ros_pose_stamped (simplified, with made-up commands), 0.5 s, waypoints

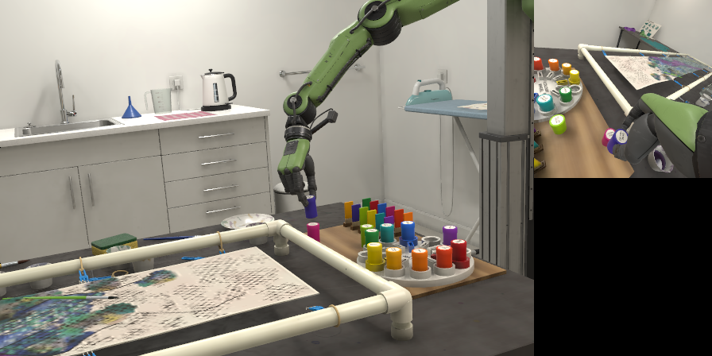R 61 -698 112, 8 22 -97, 72 -69 -9, 13, tips 15 26 124, 16 64 126, 7 43 68, -10 41 60. Base. Camera 1370 -1036 450, -96 18 -21, 20 98 -7
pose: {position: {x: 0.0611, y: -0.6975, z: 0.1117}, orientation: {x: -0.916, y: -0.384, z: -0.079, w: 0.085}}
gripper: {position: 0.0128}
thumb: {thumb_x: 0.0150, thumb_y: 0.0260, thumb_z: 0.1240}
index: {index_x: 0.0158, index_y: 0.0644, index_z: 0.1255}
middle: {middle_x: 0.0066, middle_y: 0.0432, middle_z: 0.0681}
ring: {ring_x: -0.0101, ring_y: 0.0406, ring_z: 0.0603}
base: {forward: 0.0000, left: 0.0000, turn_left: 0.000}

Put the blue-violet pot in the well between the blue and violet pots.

pose: {position: {x: 0.1302, y: -0.6258, z: 0.1297}, orientation: {x: -0.829, y: -0.530, z: -0.086, w: 0.157}}
gripper: {position: 0.0000}
thumb: {thumb_x: 0.0160, thumb_y: 0.0394, thumb_z: 0.1204}
index: {index_x: 0.0174, index_y: 0.0517, index_z: 0.1219}
middle: {middle_x: 0.0066, middle_y: 0.0433, middle_z: 0.0642}
ring: {ring_x: -0.0101, ring_y: 0.0419, ring_z: 0.0566}
base: {forward: -0.0002, left: 0.0000, turn_left: 0.000}
